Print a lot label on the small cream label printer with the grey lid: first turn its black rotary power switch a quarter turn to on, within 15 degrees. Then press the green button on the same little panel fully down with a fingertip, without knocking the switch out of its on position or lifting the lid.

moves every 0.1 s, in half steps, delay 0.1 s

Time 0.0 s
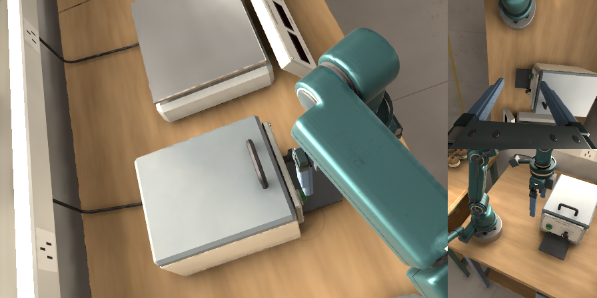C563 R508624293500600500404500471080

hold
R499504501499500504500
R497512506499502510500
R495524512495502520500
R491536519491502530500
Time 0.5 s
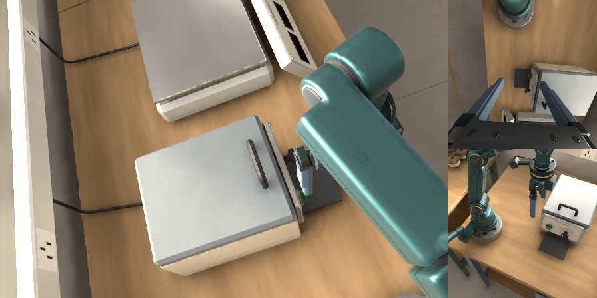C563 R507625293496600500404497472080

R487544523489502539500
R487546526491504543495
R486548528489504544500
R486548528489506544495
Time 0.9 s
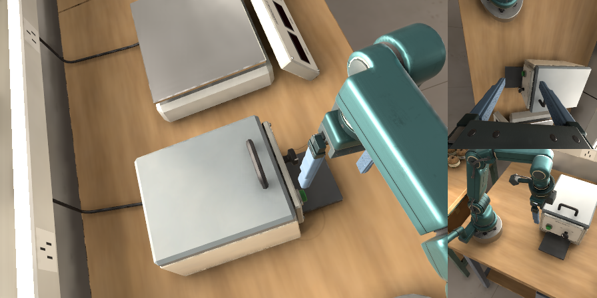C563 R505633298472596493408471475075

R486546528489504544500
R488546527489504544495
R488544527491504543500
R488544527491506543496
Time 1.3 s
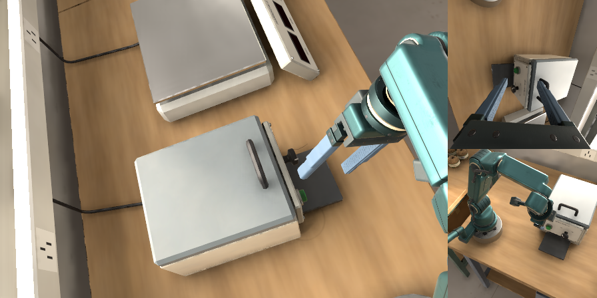C563 R503640302450586488417449479065

R488544527489506544500
R490544529491506546500
R490542529491504546500
R491542530491504543497
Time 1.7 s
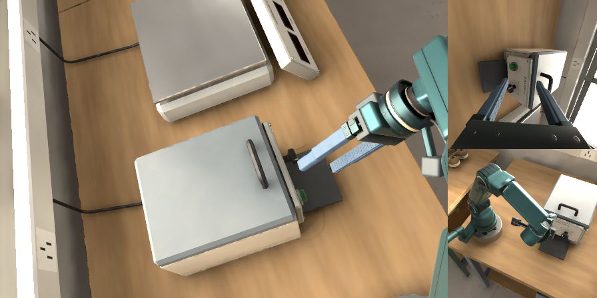C563 R501648306429569485432428485061

R491542530491506543500
R491542530489506544500
R493542529489506544500
R493540529489504544500
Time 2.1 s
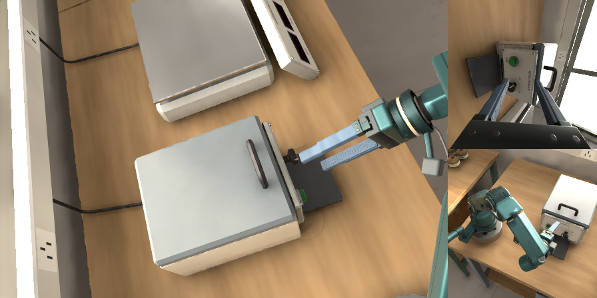C563 R499655311414548483453412492058

R493540529489504544500
R494540530489504544500
R494540530491504543500
R496538529490504540500
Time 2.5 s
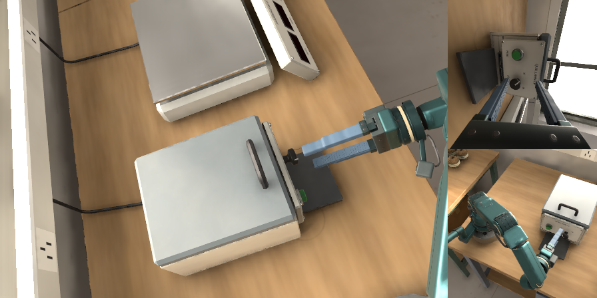C563 R498662316404522482478403499058

R497532524492504533500
R498524517493504526500
R499514510496504516500
hold
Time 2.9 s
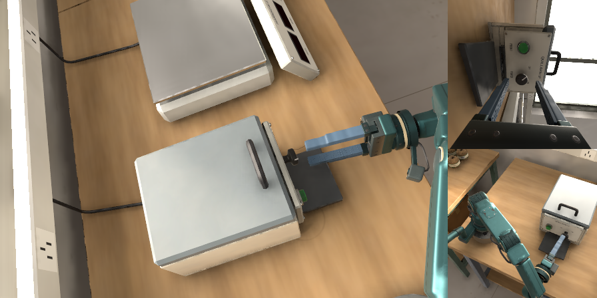C563 R498667320401503484497400504058

hold
R501502501500500500500
hold
hold
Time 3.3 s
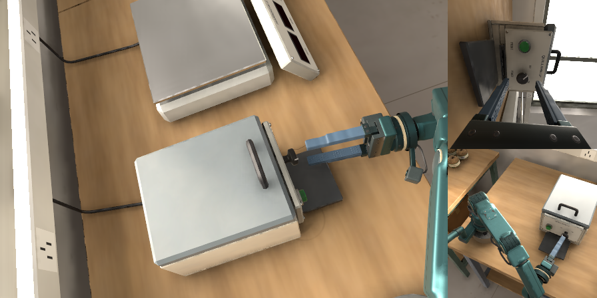C563 R498667320401501484499400504058

hold
R489500498500500500496
R476498494500500500490
R461498492
R454498491
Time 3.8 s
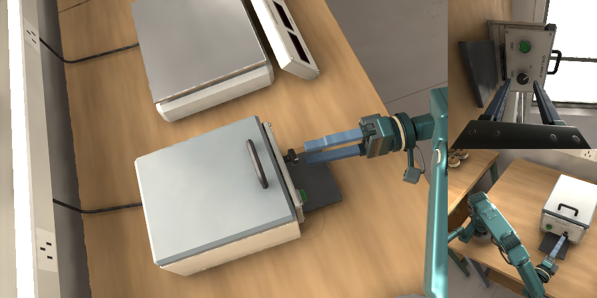C563 R495667320401501484499400504048

R457500493
R466500496
R480500498
R490500499500500500497
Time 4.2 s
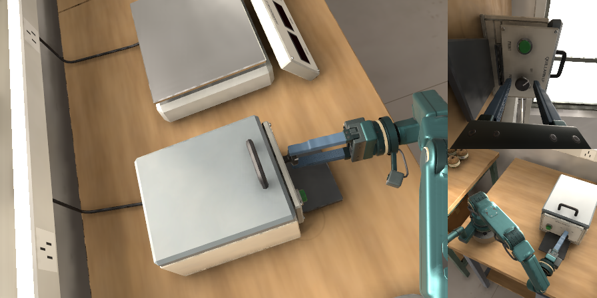C563 R489667319401501484499400504048

hold
R500500500500500500460
R500500500500500500460
R500500500500500500490
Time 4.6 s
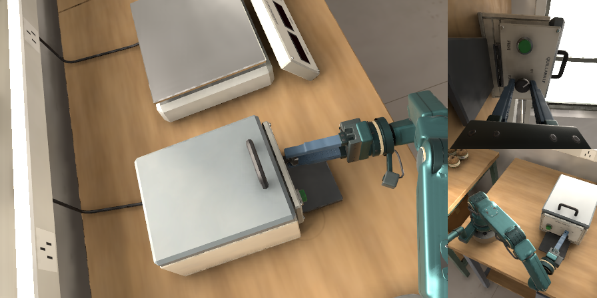C563 R488667319401501484499400504032

R500500500500500500490
R500500500499500499490
R500500500491500498500
R500500500480500495500
R500500500468500490500
R500500500460500488500
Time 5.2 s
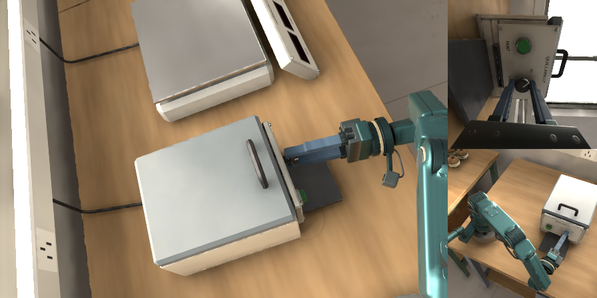C563 R488667319401501484497400508032

R500500500456500486500
R500500500453500487500
R500502500453500487500
R501502499453500487500
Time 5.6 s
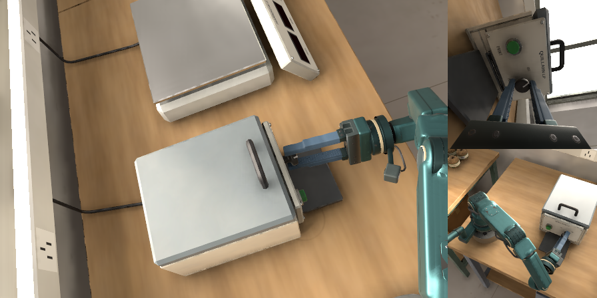C563 R488667319401504484490406532032

R501502499453500487500
R501502499453500487500
R501502499453500487500
R501502499453500487500
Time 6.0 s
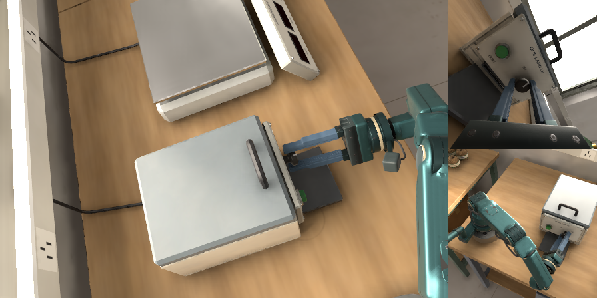C563 R488667319402508482483419557032

R501502499453500487500
R501502499453500487500
R501502499453500487500
R501502499453500487500
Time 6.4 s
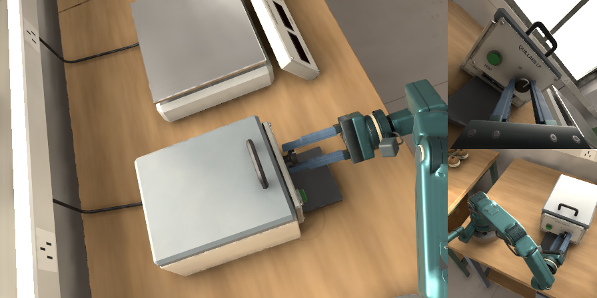C563 R488667319403510479477439576032

R501502499453500487500
R501502499451500485500
R501502499451500485500
R501502499453500487500
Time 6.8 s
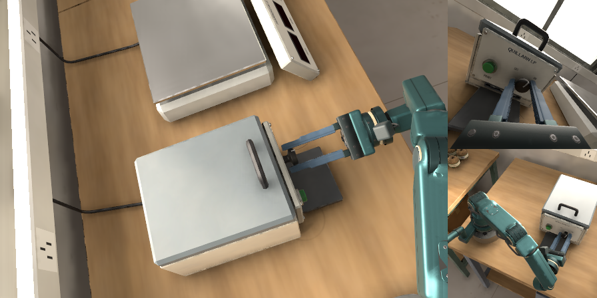C563 R488667319404512476473468591032

R501502499454500485500
R501502499456500486500
R501502499464500489500
R501502499474500493500
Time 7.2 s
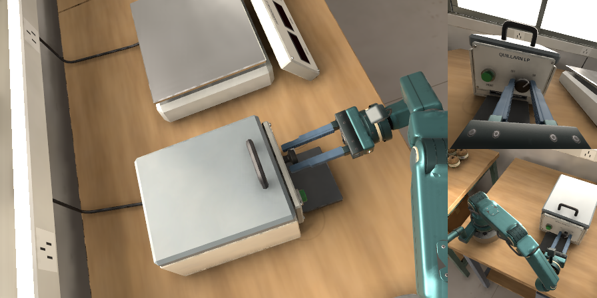C563 R488667318405513473472492596032

R501502499486500495500
hold
hold
hold
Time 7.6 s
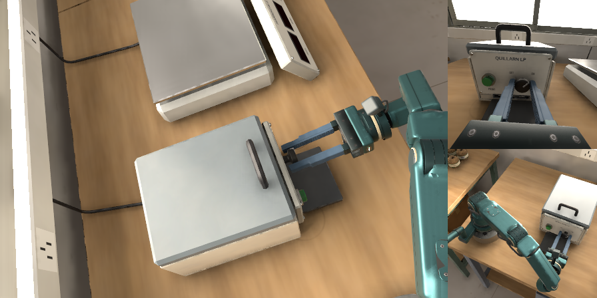C563 R488667318405513472472504596032

R501502499500498500515
hold
hold
R500500500500500500500
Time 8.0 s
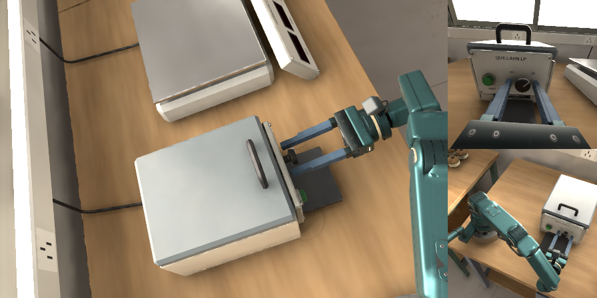C563 R488668318405513471471504596047

R501498501
R513498504
R526496507
R540496507
R550494502500500500460
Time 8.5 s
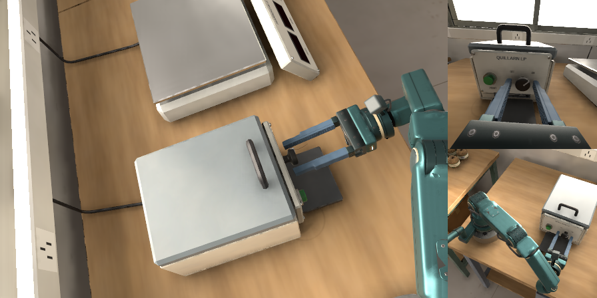C563 R491667319405513471472504596047

R547498478500500500460
R539502452500500500462
R528506428
R518506419
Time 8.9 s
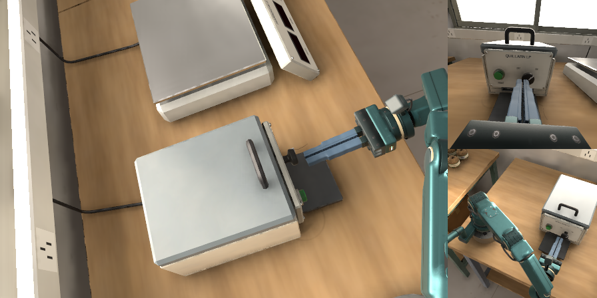C563 R498667316405513472472504596003

R501506422
R484506434
R475504456
R475502474
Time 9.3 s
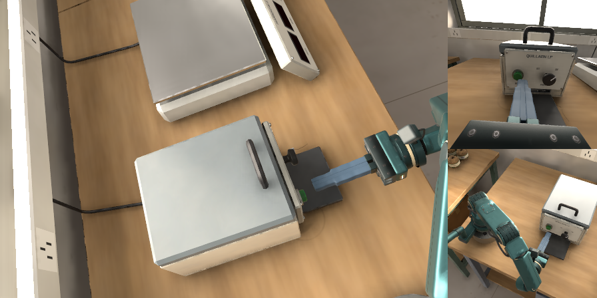C563 R499668304405513472472504596000

R478500488
R481500494
R487500496
R489500498
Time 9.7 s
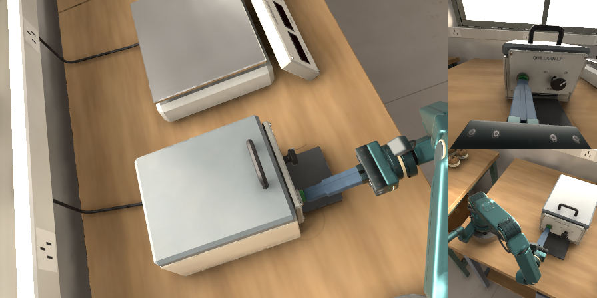C563 R495668300405513471472504596000

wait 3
R509500502500500497500
R530496509501500493540
R562486518504500487540
R582476523505500483540
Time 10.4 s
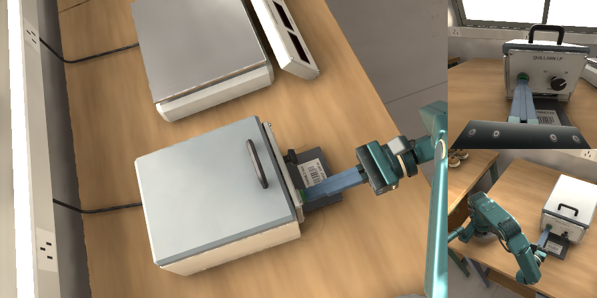C563 R496668301405515471472504596003

R577468522506500481540
R560466517504500484538
R536474511
R517486505501500496500
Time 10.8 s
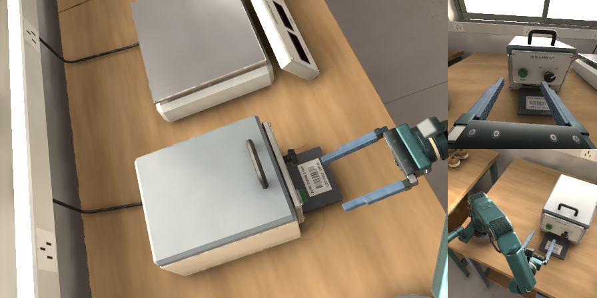C563 R509663305408526472472504596080

hold
hold
hold
hold
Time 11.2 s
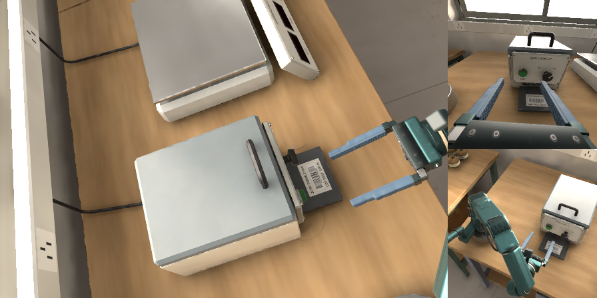C563 R511662305408527472472504596080

hold
hold
hold
hold
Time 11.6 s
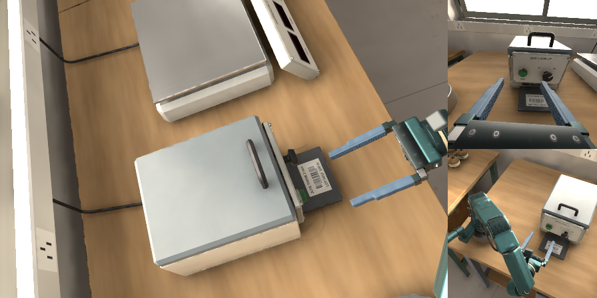C563 R511662305408527472472504596080

hold
hold
hold
hold
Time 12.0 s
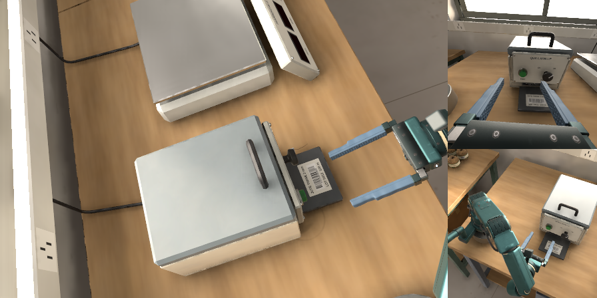C563 R511662305408527472472504596080

done
